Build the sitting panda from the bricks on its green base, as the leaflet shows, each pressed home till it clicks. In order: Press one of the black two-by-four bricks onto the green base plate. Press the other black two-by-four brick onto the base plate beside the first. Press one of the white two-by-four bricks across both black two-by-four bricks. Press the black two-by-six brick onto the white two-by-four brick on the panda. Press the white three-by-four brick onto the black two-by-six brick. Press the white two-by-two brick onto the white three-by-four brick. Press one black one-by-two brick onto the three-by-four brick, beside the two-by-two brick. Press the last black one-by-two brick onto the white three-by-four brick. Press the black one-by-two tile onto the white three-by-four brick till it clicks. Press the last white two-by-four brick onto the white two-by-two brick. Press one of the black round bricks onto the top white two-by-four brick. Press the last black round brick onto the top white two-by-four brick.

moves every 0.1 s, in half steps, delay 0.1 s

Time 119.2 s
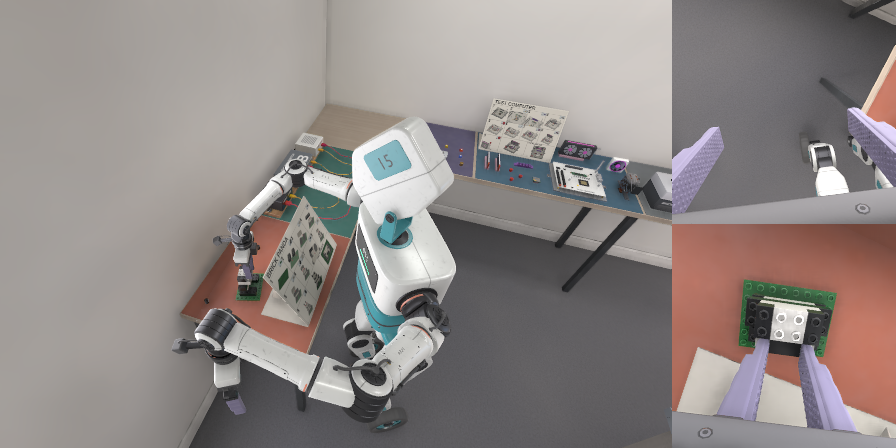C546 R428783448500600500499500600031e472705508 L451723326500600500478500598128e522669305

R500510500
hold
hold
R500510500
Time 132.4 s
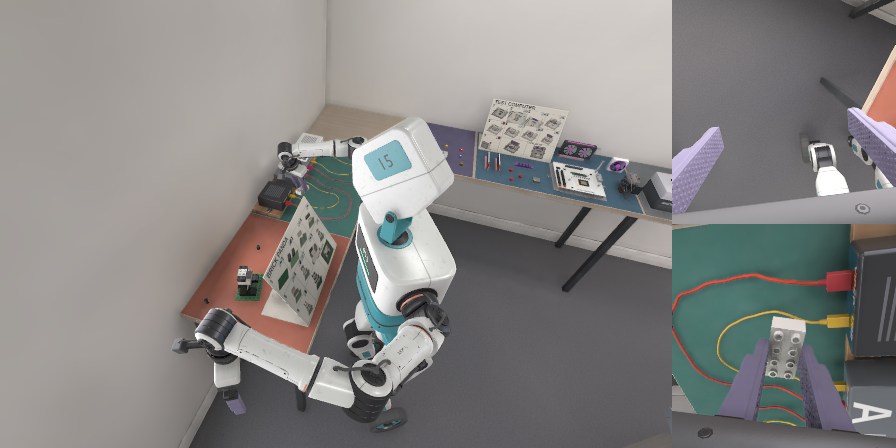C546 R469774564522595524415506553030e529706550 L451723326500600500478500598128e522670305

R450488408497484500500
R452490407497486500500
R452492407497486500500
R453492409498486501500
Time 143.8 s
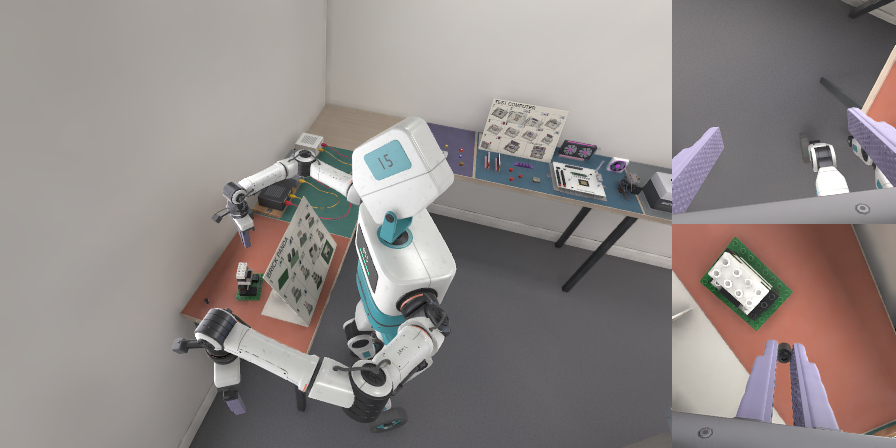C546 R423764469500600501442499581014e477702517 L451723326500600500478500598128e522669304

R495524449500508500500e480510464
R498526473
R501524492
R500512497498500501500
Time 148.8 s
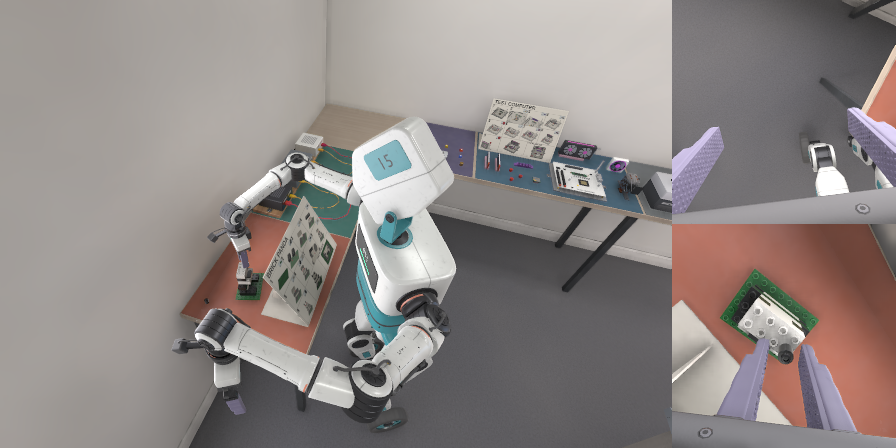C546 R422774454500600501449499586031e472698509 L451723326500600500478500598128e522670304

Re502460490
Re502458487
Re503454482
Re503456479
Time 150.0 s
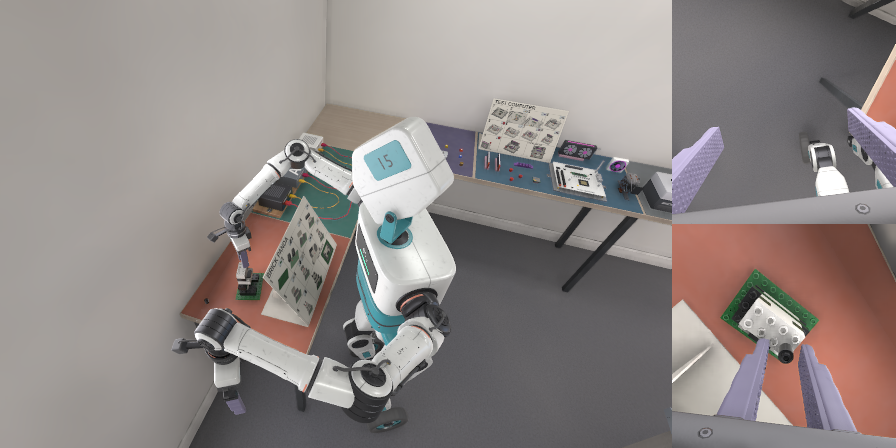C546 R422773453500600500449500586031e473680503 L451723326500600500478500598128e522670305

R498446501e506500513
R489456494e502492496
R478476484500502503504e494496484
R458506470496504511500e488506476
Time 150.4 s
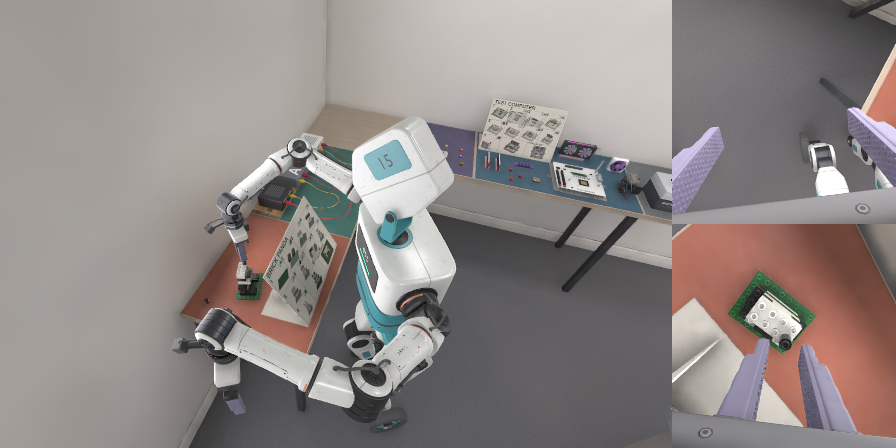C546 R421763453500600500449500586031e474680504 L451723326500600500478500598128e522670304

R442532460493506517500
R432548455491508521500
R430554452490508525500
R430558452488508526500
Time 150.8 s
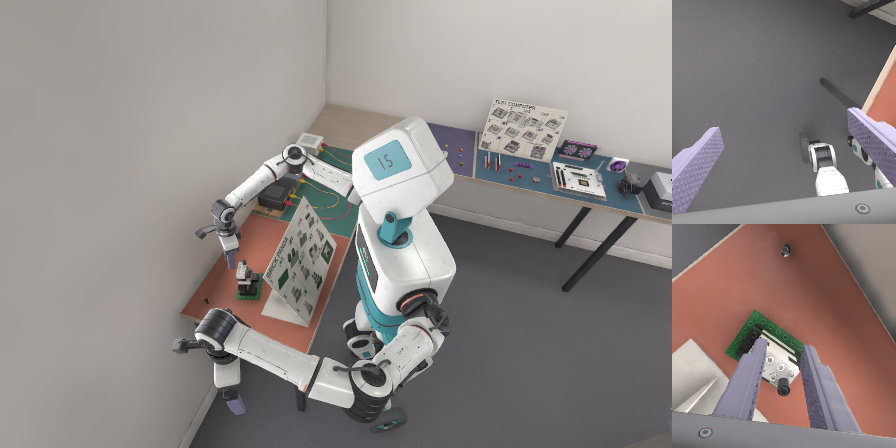C546 R410768445489599496453499588035e471684498 L451723326500600500478500598128e522670304

R430560452487510525500
R431562454487510525500
R437564457487508525500
R449560465489506520500
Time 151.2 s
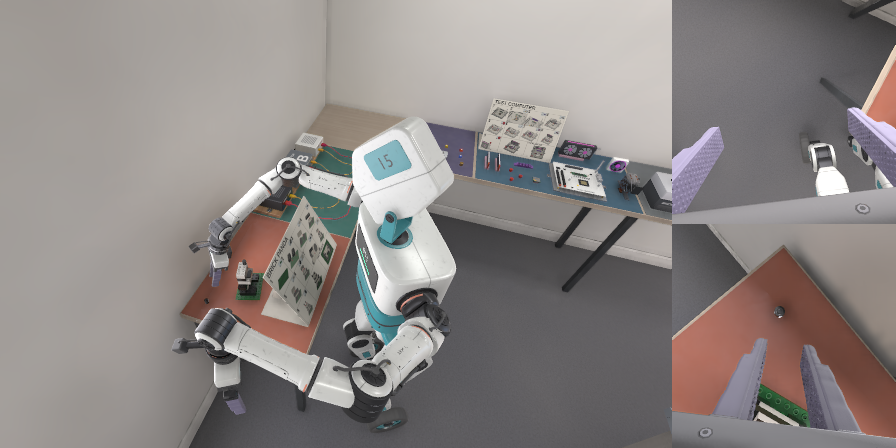C546 R394781435471595488460499591035e466693490 L451723326500600500478500598128e522670304

R461552473492504515500
R476538484495504510500
R491524492
R497510500
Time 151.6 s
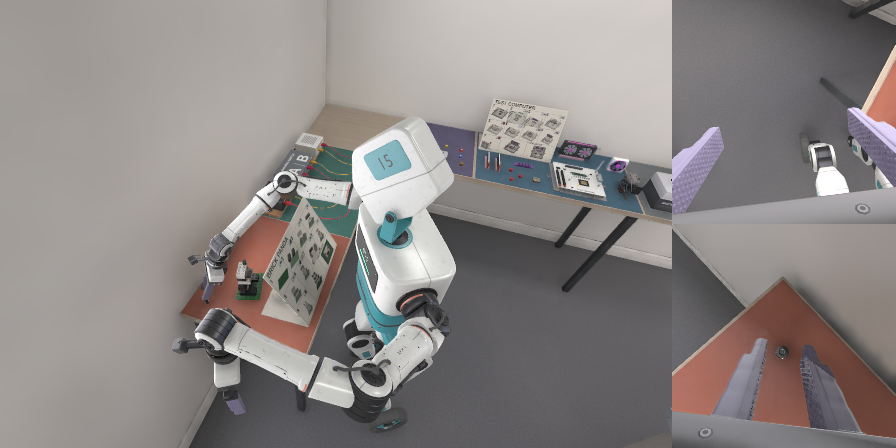C546 R386793428461591484463500593035e464701484 L451723326500600500478500598128e522670304

hold
R500500500
hold
R500502500
R499510498
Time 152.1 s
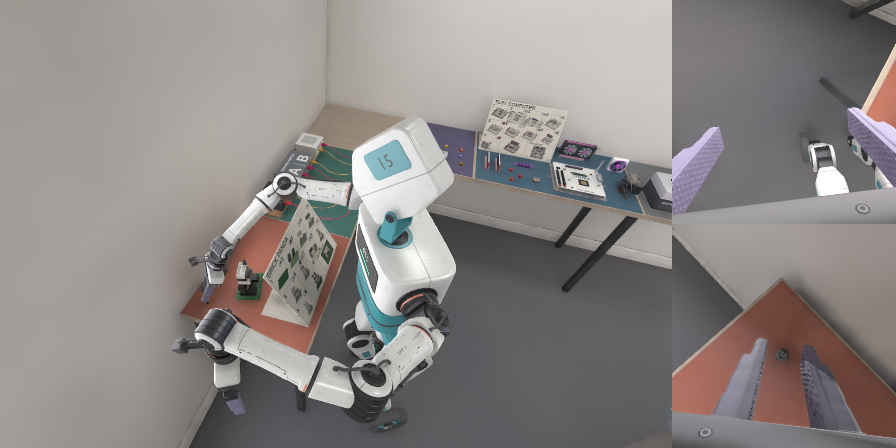C546 R385794428460590484463500593035e464702484 L451723326500600500478500598128e522670304

R499522498
R499534498498498501500
R497542500500500503465
R498536501
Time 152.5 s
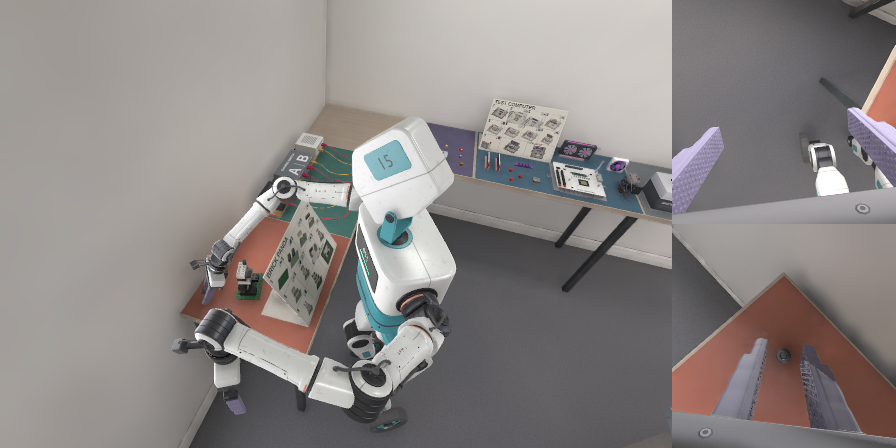C546 R385800428459590483463500593035e464705483 L451723326500600500478500598128e522670304

R500522500500500500500
hold
R500502500
hold
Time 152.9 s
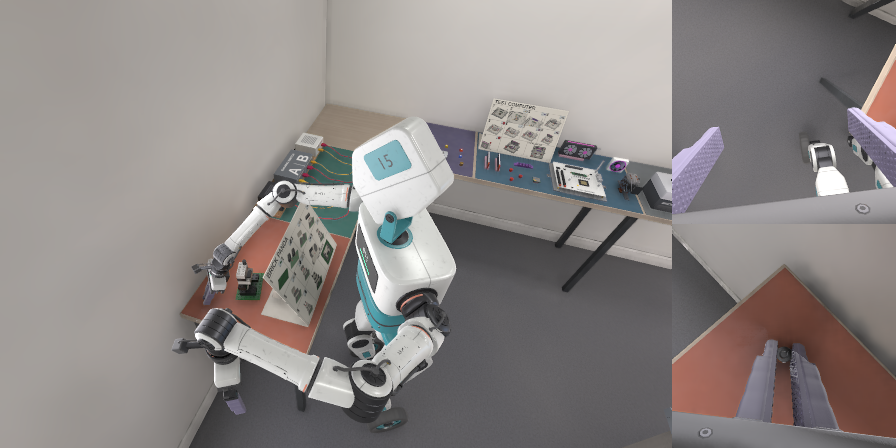C546 R385804428459590483463500593014e464709482 L451723326500600500478500598128e522670304

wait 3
R500488500
R500470500
R500444500e501460510 Le500500500
R501424502500496500500e502452517
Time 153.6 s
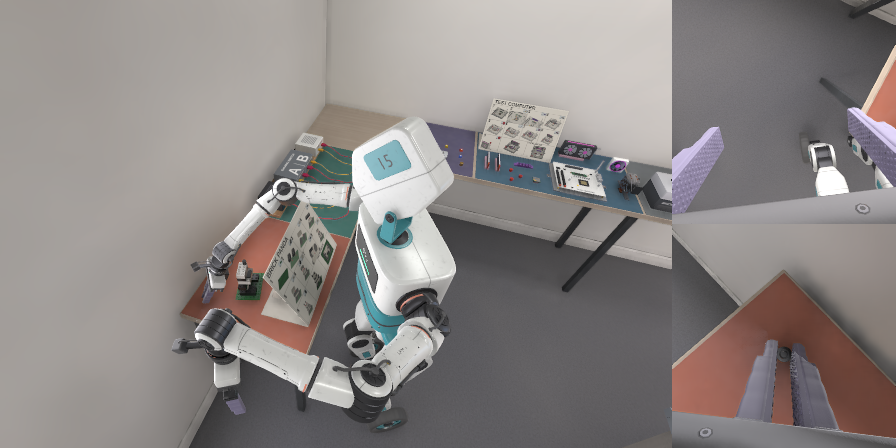C546 R385799428459590483463500593014e464707483 L451723326500600500478500598128e522670304

R507412502502486499500e506452529
R514410501502476496500e512454535
R526414506502470496500
R539420511502466496500
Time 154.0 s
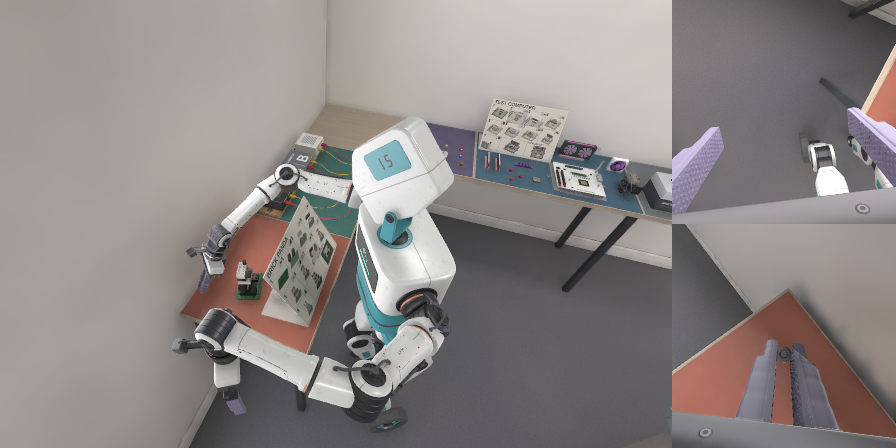C546 R387780429462590479451500587014e466696488 L451723326500600500478500598128e522670305

R553430518500466497500
R566442525499466498500
R574456528499466498500
R579468530499466498500
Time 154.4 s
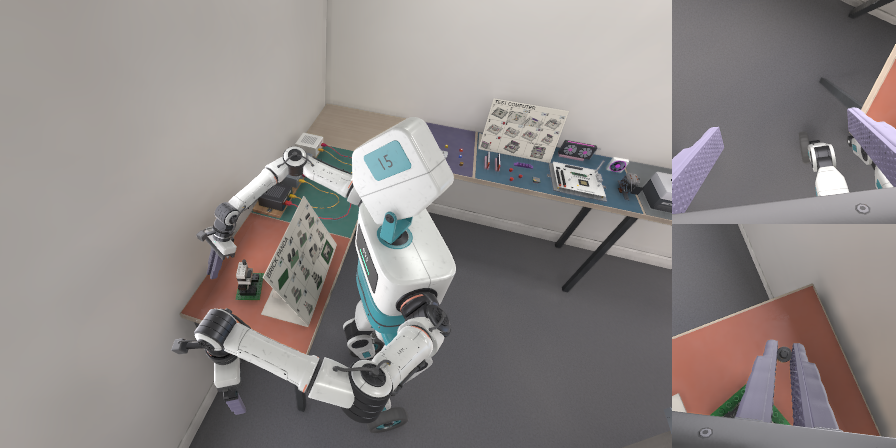C546 R400765433469591471430500572014e471688503 L451723326500600500478500598128e522670305

R581480530497466500500
R580492531497468500500
R565508526498476501500
R547520518500486500500e523510533
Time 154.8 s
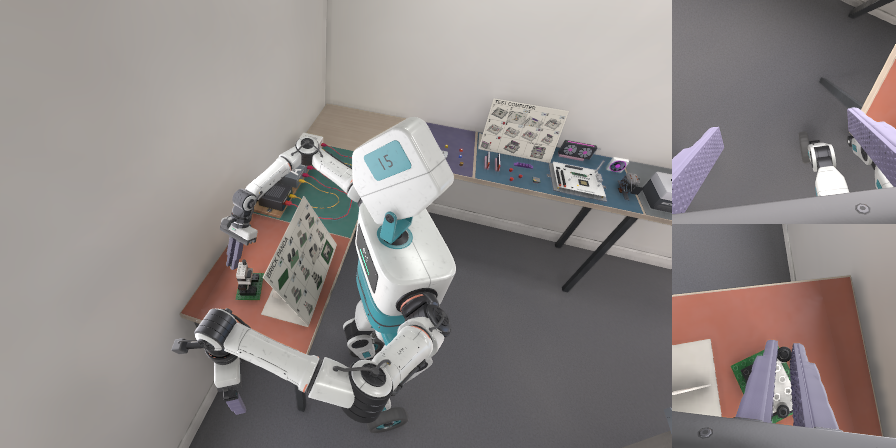C546 R417761440476590462415500553014e481689520 L451723326500600500478500598128e522670305

R526528509500494497500e510506515
R508524503e501502502
R500514500500500500500e500502500
hold
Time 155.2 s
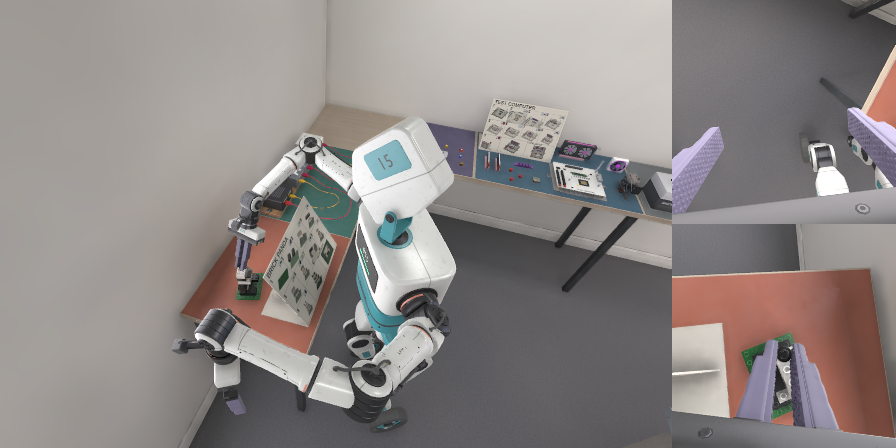C546 R422766442479590461413500549014e484690524 L451723326500600500478500598128e522670304

R500500500
hold
R500502500
R500512500
R501522502
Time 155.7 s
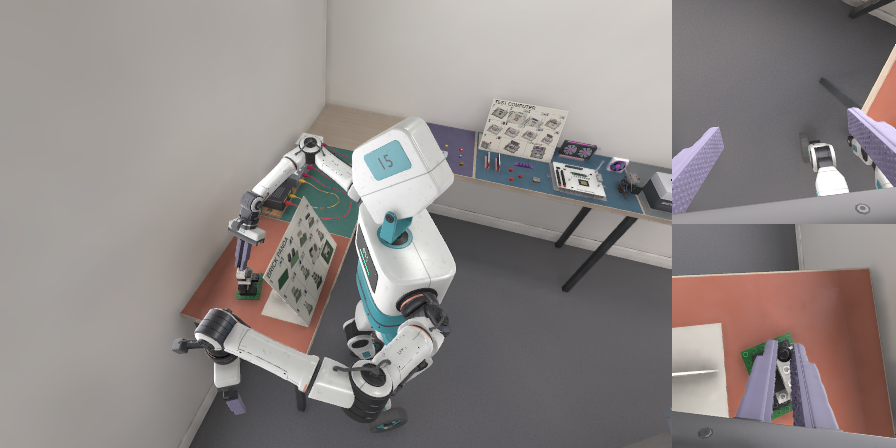C546 R422766442478590461413500549014e484690524 L451723326500600500478500598128e522670305

R501526502
R500524500
R500518500
R500512500
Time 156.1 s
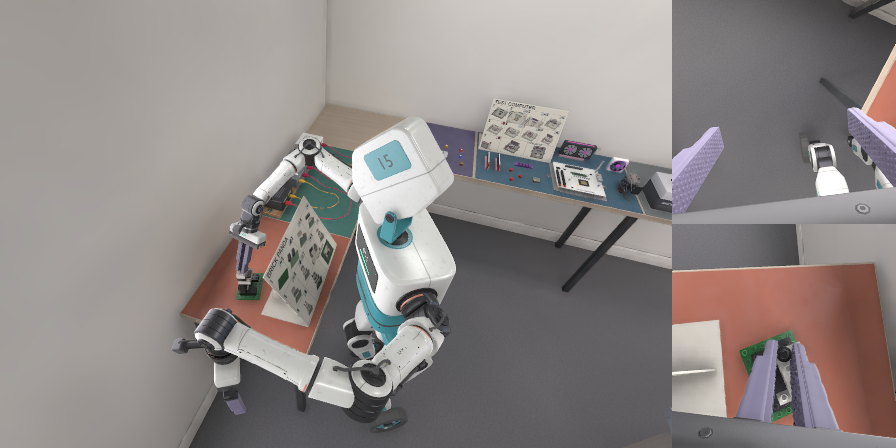C546 R422771442478590461413500549014e483692524 L451723326500600500478500598128e522670305

hold
hold
R500510500
R499516498502500499500
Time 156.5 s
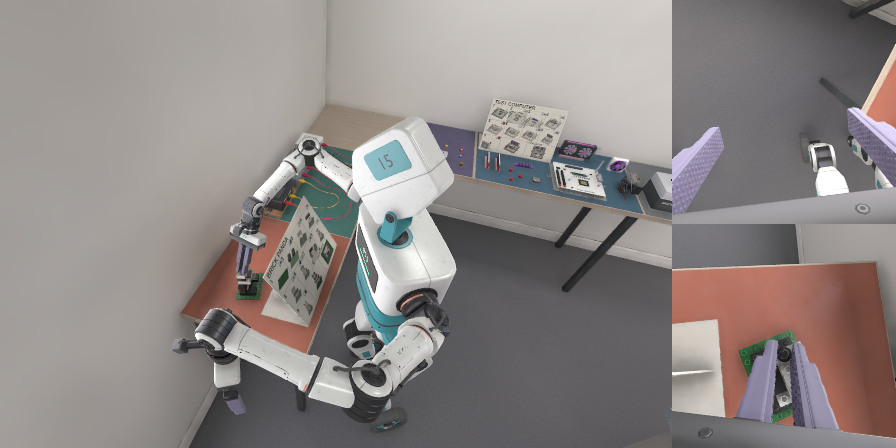C546 R422773442478590461413500549014e483693524 L451723326500600500478500598128e522670305

R499514498
R499510498
R500504500
R501498502500500500500
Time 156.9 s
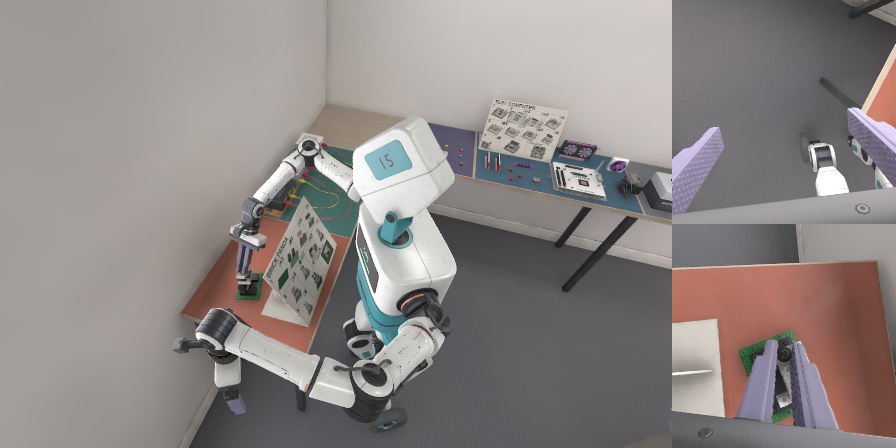C546 R422774442478590462413500549014e483693523 L451723326500600500478500598128e522670305

hold
hold
hold
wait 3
R500496500
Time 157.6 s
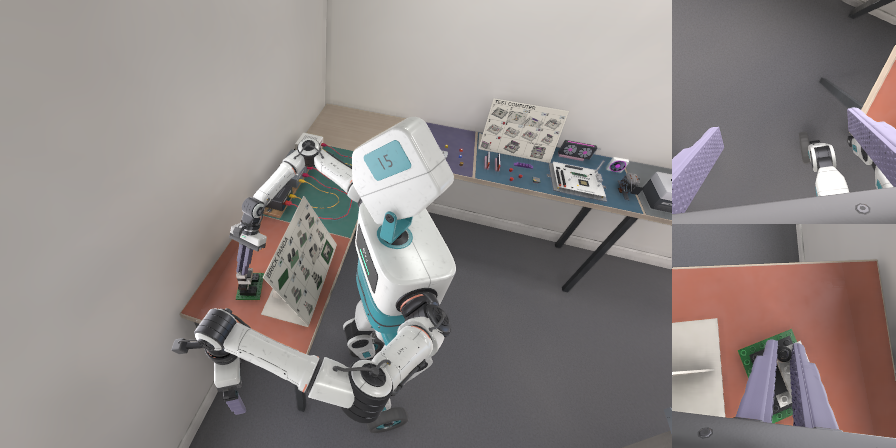C546 R422773442478590462413500549014e483693524 L451723326500600500478500598128e522670305

hold
hold
hold
R500500500500500500517
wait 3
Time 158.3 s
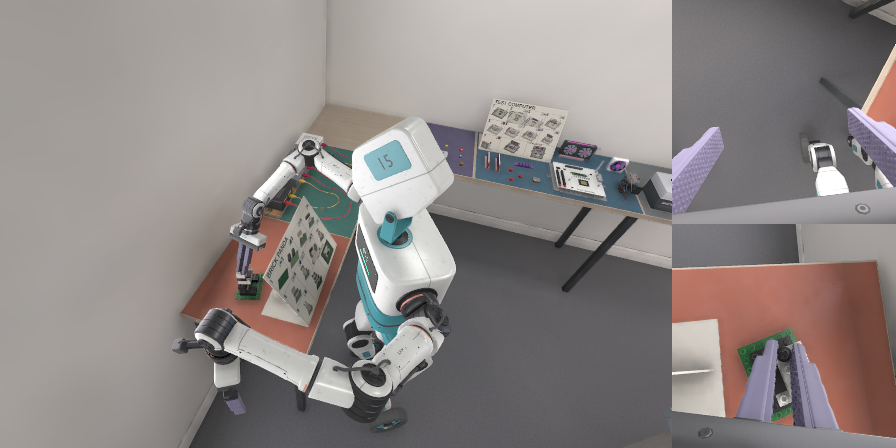C546 R422773442478590462413500549014e483693524 L451723326500600500478500598128e522670305

hold
R500502500
hold
hold
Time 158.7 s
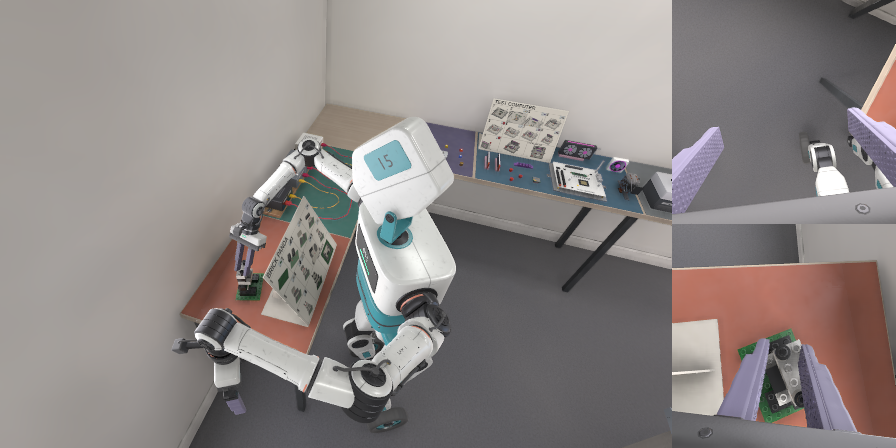C546 R422773442478590462413500549031e483693524 L451723326500600500478500598128e522670305

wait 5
R500486500
R500466500
R500434500
R500412500
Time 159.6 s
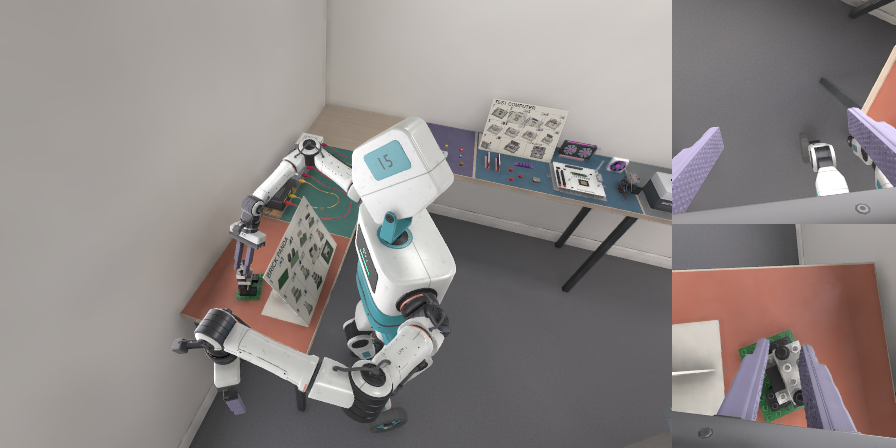C546 R422770442478590462413500549031e483692524 L451723326500600500478500598128e522670305

R500408500e511464501
R500418500500500500540
R500442500500500500540
R500466500499500498540
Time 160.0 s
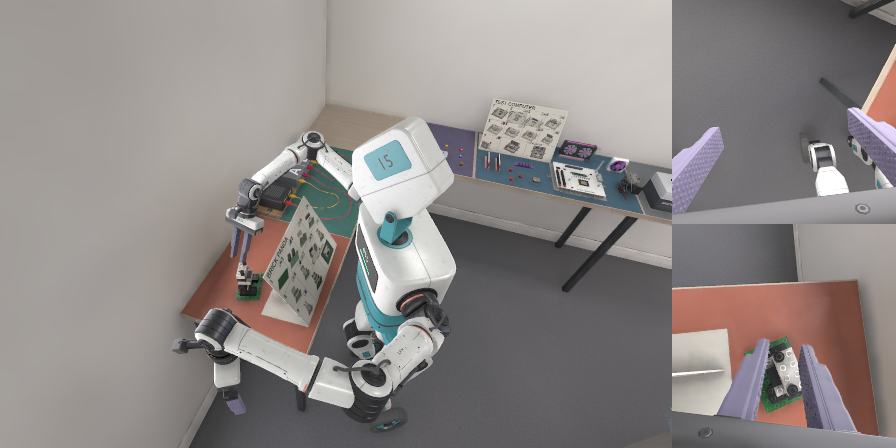C546 R422750442478590461413500549031e486685525 L451723326500600500478500598128e522670305

R500484500500498500540
R500496500500500500540
R500502500500500500540
R500502500500500500540
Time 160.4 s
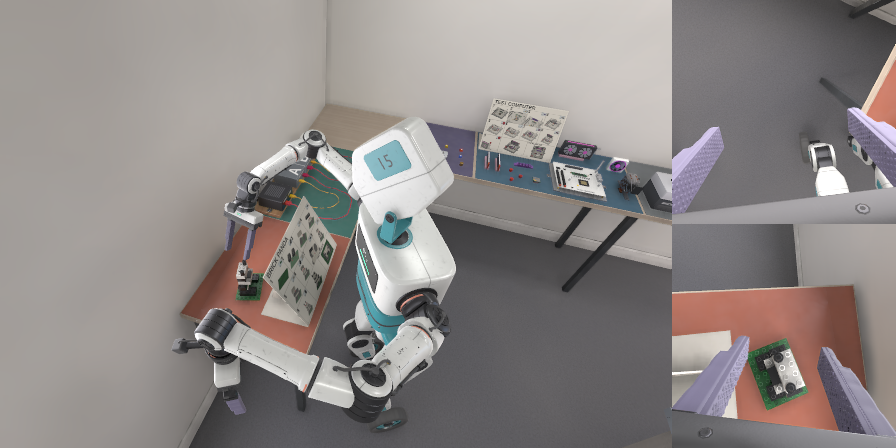C546 R422746442478590461413500549079e486684525 L451723326500600500478500598128e522670305

R500500500500500500527
hold
hold
hold
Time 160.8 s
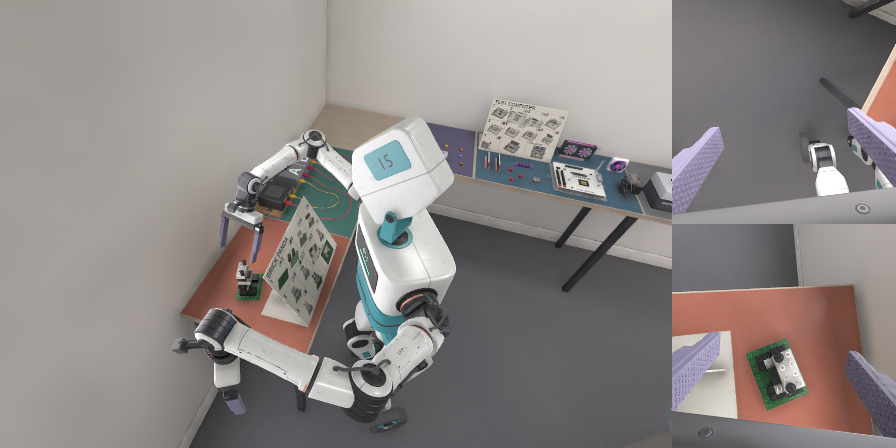C546 R422746442478590461413500549128e486684525 L451723326500600500478500598128e522670305

hold
hold
hold
hold
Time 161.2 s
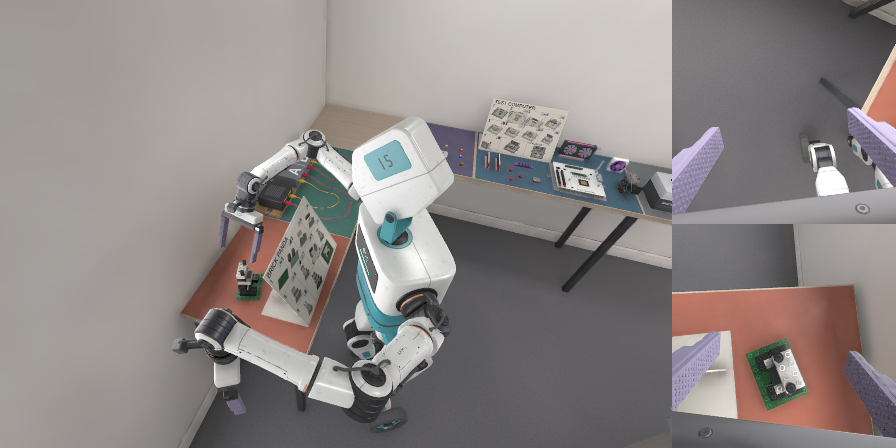C546 R422746442478590461413500549128e486684525 L451723326500600500478500598128e522670305

hold
hold
hold
hold
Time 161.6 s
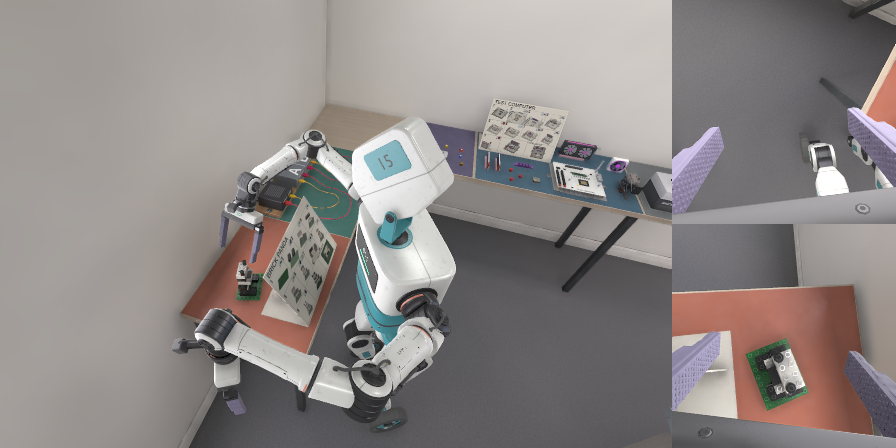C546 R422746442478590461413500549128e486684525 L451723326500600500478500598128e522670305

done
